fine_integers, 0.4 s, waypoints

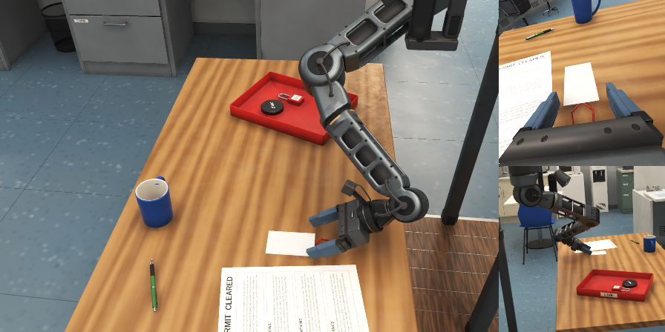R 611 445 27, 84 0 -54, 0 -100 0, 87. Camera 615 1210 872, 14 -76 -64, -99 -14 -4
61078,44498,2716,27536,-26,15101,8686

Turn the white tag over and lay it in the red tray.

61412,44882,1787,27499,-140,15058,8460
